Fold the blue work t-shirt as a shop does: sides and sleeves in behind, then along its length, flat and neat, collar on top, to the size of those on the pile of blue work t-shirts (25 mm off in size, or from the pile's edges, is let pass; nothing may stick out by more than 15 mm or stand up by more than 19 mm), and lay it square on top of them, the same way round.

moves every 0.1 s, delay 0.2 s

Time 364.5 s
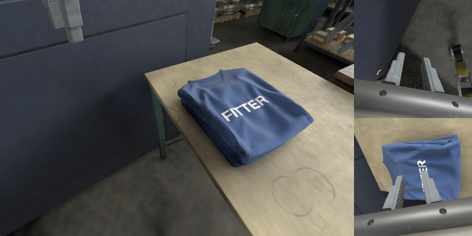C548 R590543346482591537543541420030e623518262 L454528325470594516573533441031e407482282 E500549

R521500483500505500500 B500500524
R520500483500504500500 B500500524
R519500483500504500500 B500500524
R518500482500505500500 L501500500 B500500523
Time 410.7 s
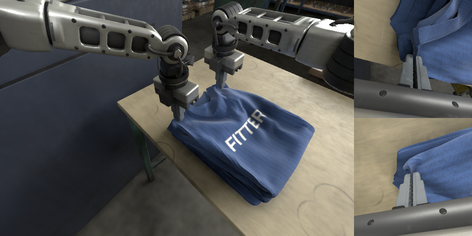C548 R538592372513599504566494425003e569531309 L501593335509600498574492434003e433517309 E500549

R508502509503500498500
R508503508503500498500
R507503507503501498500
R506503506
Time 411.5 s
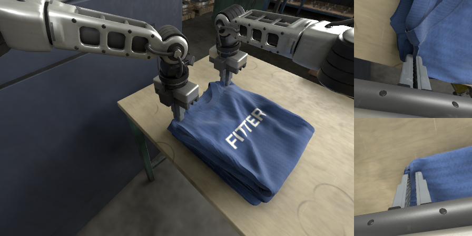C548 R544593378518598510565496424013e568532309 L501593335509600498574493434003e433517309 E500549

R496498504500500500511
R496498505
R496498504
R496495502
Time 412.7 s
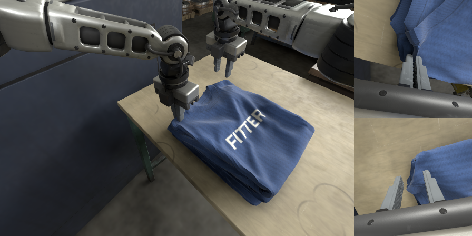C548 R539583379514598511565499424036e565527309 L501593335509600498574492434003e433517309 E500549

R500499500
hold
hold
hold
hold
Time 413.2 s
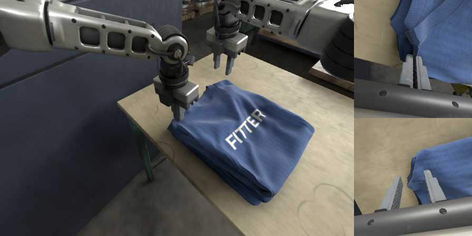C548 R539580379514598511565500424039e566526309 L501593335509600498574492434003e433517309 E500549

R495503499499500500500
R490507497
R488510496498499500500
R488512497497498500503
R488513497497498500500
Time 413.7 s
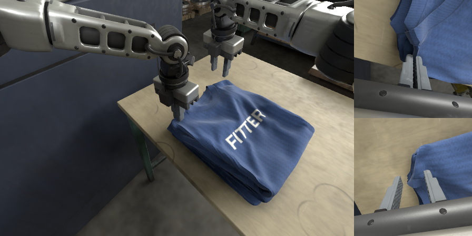C548 R536582378514599510565499424039e564527310 L501593335509600498574492434003e433517309 E500549

R490515498497499499500
R495516499498499499500
R498515500499499500500
R501514500
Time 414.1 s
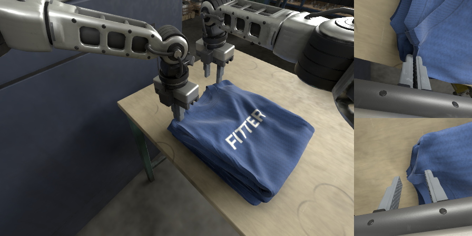C548 R531589377514599506567495426042e558530310 L501593335509600498574493434003e433517309 E500549

R501513501
R502511502
R502509501500500500493
R502506500
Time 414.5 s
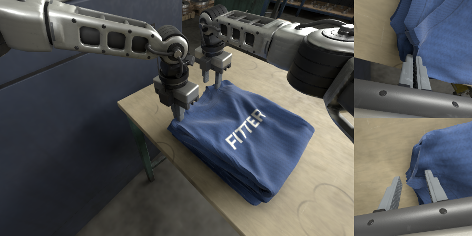C548 R531595377514599505567494426042e556533310 L501593335509600498574493434003e433517309 E500549

R501502499500500500493
R502500499
R502499499500500500491
R501499498
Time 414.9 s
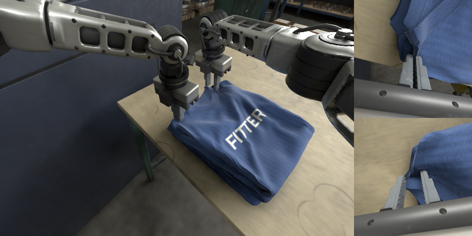C548 R532597377514599505567494426028e556534310 L501593335509600498574492434003e433517309 E500549

R501500498500500500494
R502500499
R502500499500500500495
R501500498
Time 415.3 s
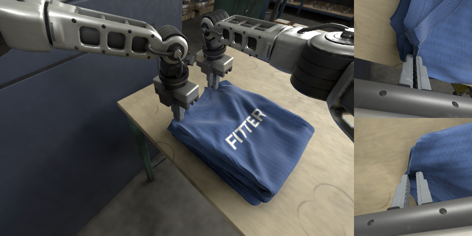C548 R533597376514599505567494426013e558534310 L501593335509600498574492434003e433517309 E500549

R501500498500500500495
R501500498
R501500498
hold
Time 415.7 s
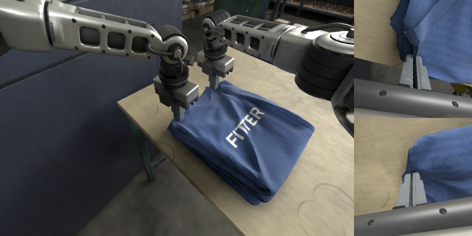C548 R534596376514599505567494426002e560534310 L501593335509600498574492434003e433517309 E500549

R501501500
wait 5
R500496500 L500499501
R500491500 L501496500
R501488499 L501494500
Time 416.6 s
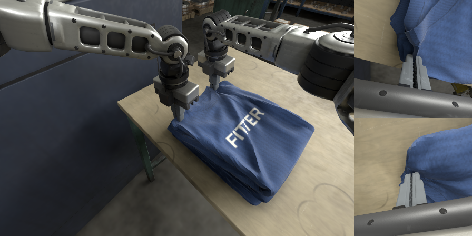C548 R534597375514599505567494426002e561534310 L501593335509600498574492434003e433517309 E500549

R502486498 L501493499
R502484497 L500492499
R503483496 L501491498
R504483495 L502490498500501501500e502490498
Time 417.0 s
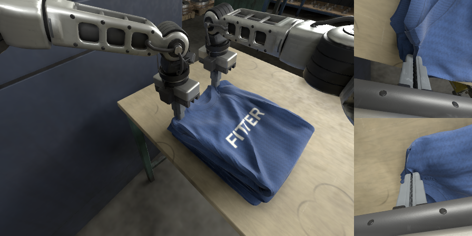C548 R534592375514599505567494426002e563531310 L501591335509600498574492434003e433516309 E500549

R505482495501500501500 L503489497
R507482493 L504488495501500501500
R509482491501500501500 L506487494501500502500
R510482489 L508486492501501502500
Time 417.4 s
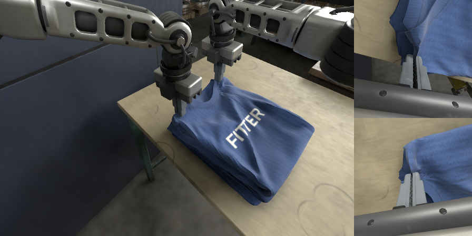C548 R536584373514599506567495426002e568527309 L502586334508600498574493433003e433512308 E500549

R511484488500500501500 L509487490501501502500
R511485488501500501500 L509487490
R512487487 L510487490501500501500
R512488487 L510488490501500501500
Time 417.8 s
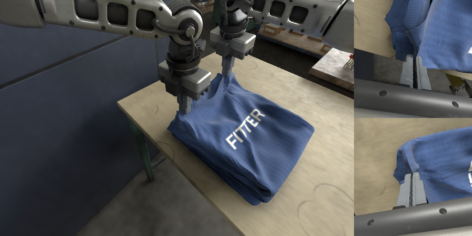C548 R540576368512599507567497426002e577523307 L505580331505600500574496432003e436508308 E500549

R511490488500500501500 L509490490501500501500
R509492490 L508491491501501501500
R507494492 L507492493
R504496495501500500500 L504496496500500501500
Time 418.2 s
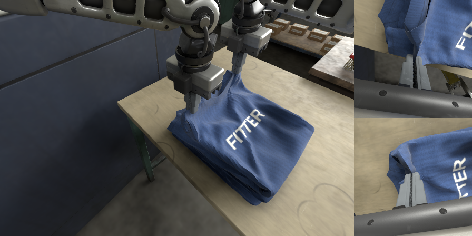C548 R545571363511599508567499426002e586521303 L509575326504600502574499432003e439504307 E500549

L501499499
hold
hold
hold
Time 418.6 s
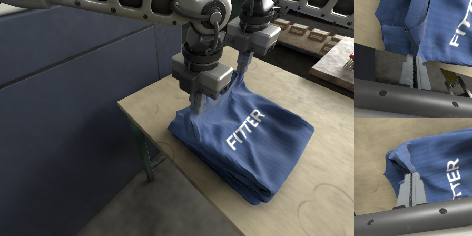C548 R547569360511599510567500426002e589520301 L511573324502600502573500432003e441503306 E500549

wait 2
R504497497 L503497497
R507493493 L506494493
R510491489e512492492 L509492490
R511490488 L510491489
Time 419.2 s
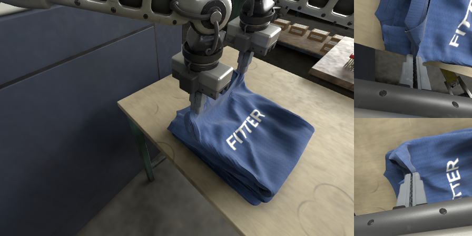C548 R548569360511599509567500426002e590520301 L512572324503600502573500432003e442502306 E500549

R512489487 L512490488
R514488485 L513489486500501500500
R515488483500500501500 L514489485501501500500
R516488482 L515489483
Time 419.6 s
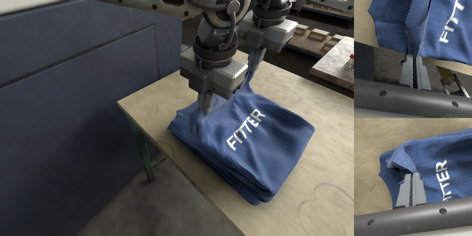C548 R553564355511599510567500426002e596517297 L516568319502600502573500432003e445500305 E500549

R517489481 L516490483500500501500
R518490481 L517491482500501501500
R518491480500500500500 L517492482
R518493480 L517493482
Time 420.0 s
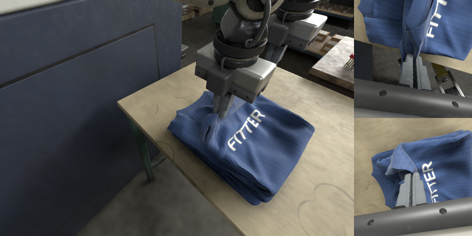C548 R559559347510599510567501426002e604516290 L523564312502600503573501431003e451497303 E500549

R518494480 L517494482
R518494480499500499500 L517495482499501499500
R518495481 L517495483
R517496482499500499500 L516495484499500499500
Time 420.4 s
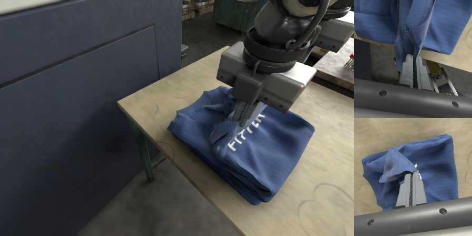C548 R567555338510599510567501426002e612516282 L530560304502600503572501431003e458494301 E500549

R516496483 L515496484
R515497484499500499500 L513497485499501499500
R513498486 L512498487
R512499488 L511499489
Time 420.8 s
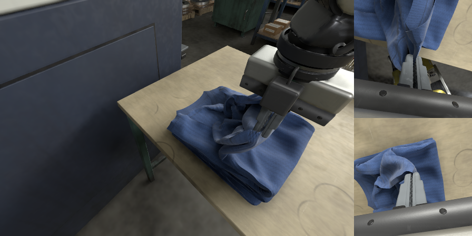C548 R575553330511599509567500426002e617517274 L537558296503600502572499430003e464494299 E500549

R511499489499501500500 L510499490
R508500491 L508499492
R504500495 L504500495
hold
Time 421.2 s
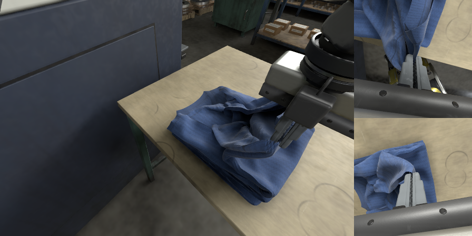C548 R580553324511599508567498426002e621518268 L542558291504600501571498430003e469494297 E500549

hold
hold
hold
hold
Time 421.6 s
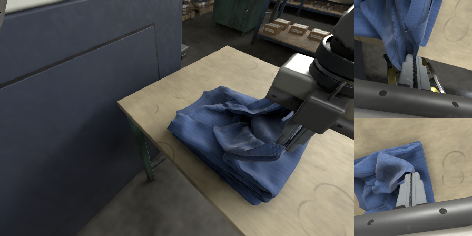C548 R582553322511599508567498426002e622518267 L543558290504600501571498430003e470493296 E500549

hold
L500500501
R499500501 B500500498
R499500501500499500500 B500500497
R499500501 L499500500 B500500496
R498500501 L498500501 B500500495
R497500502 L498500501500499500500 B500500494
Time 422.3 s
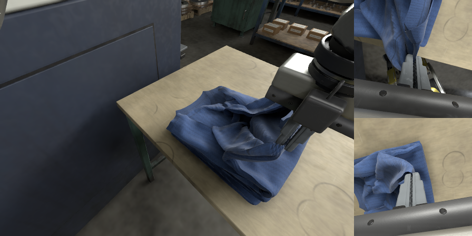C548 R581553323511599508567498426002e621518267 L543558290504600501571498430003e470494296 E500549

R497500503500499500500 L498500501 B500500493
R496500503500498499500 L497500502500499500500 B500500492
R495500504 L497500502500498500500 B500500491
R495500504500499500500 L496500502 B500500490
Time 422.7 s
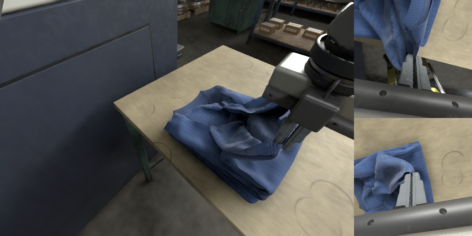C548 R580553324511599508568498427002e621518268 L542558291504600501572498430003e469493297 E500549

R494500505500498501500 L496500502500499500500 B500500489
R493500505500498500500 L496499503500498500500 B500500489
R492500506500498500500 L495499503500498500500 B500500488
R492500506500498500500 L494500503500498500500 B500500487
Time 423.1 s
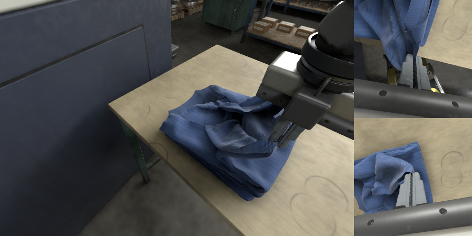C548 R577553326511599508570498429002e619518271 L541558292504600501574498432003e467493297 E500549

R492500506500497500500 L494500503500497500500 B500500485
R491500507500497500500 L494500504500497500500 B500500484
R490500507500497500500 L493500504500498500500 B500500484
R489499508500497500500e493494509 L492500504500497500500 B500500484
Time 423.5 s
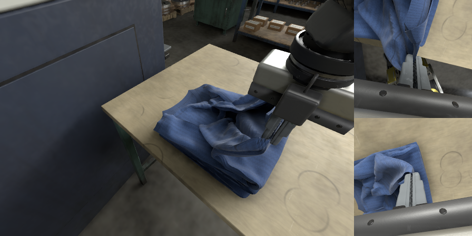C548 R574553329511599509573498431002e617517275 L538558293504600502576498435003e465493298 E500549

R488499508500497500500 L492500504500497500500 B500500483
R487500508500497500500 L492500504500497500500 B500500482
R487501508500497500500 L492500504500497501500 B500500481
R487500508500497500500 L491500504500496501500 B500500480
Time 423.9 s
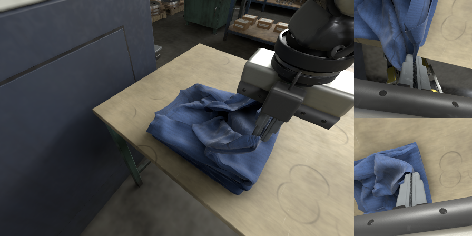C548 R569553332511599509576498435002e614516279 L535558295504600502579498439003e461492299 E500549

R486500508500496500500 L490500504500496500500 B500500480
R485500508500496500500 L490500504500496500500 B500500479
R484500509500496500500 L490500504500496500500 B500500479
R484500509501496500500 L490500504500496500500 B500500478
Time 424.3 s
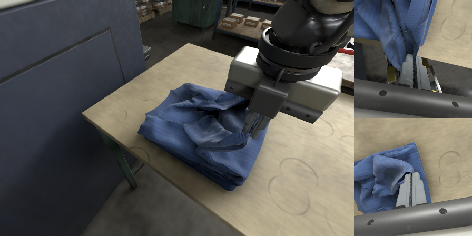C548 R563553336510599509579497439002e610515284 L531558297504600502582498443003e458492299 E500549

R483500509501496500500 L489500505500496500500 B500500478
R483500508500496500500 L489500504499496500500 B500500477
R482500508500495500500 L489500504500496500500 B500500477
R482500508500495500500 L488500503500496500500e489495498 B500500477
